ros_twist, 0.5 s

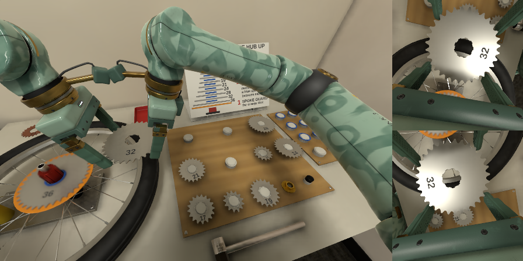R 474 18 188, 1 31 -95, 100 -1 0, 102. L 475 120 189, 0 -29 -96, -100 1 -1, 103. Base. Head -14 43. Camera 204 -20 442, 71 -18 -68, -25 -97 0

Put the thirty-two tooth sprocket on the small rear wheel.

right_twist: {linear: {x: 0.000, y: 0.001, z: 0.000}, angular: {x: 0.00, y: 0.00, z: 0.00}}
right_gripper: {position: 0.101}
left_twist: {linear: {x: 0.000, y: 0.001, z: 0.000}, angular: {x: 0.00, y: 0.00, z: 0.00}}
left_gripper: {position: 0.100}
cmd_vel: {linear: {x: 0.001, y: 0.209}, angular: {z: 0.000}}
head: {pan: 0.00, tilt: 0.00}
